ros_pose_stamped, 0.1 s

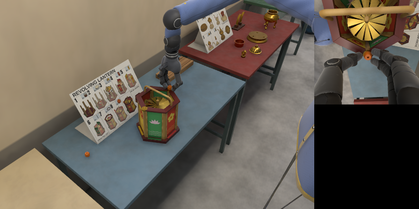R 751 -345 244, 0 0 -100, 93 -37 0, 23, tips 0 -23 176, 15 22 178, -15 23 178. Base. Camera 358 707 1078, 31 -69 -65, -91 -40 0
pose: {position: {x: 0.7506, y: -0.3453, z: 0.2436}, orientation: {x: 0.828, y: 0.561, z: 0.002, w: 0.001}}
gripper: {position: 0.0230}
thumb: {thumb_x: 0.0000, thumb_y: -0.0230, thumb_z: 0.1759}
index: {index_x: 0.0152, index_y: 0.0223, index_z: 0.1775}
middle: {middle_x: -0.0152, middle_y: 0.0227, middle_z: 0.1777}
base: {forward: 0.0000, left: 0.0000, turn_left: 0.000}

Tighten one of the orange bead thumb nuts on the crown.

pose: {position: {x: 0.7508, y: -0.3451, z: 0.2433}, orientation: {x: 0.828, y: 0.561, z: 0.002, w: 0.001}}
gripper: {position: 0.0259}
thumb: {thumb_x: 0.0000, thumb_y: -0.0246, thumb_z: 0.1759}
index: {index_x: 0.0152, index_y: 0.0240, index_z: 0.1775}
middle: {middle_x: -0.0152, middle_y: 0.0236, middle_z: 0.1777}
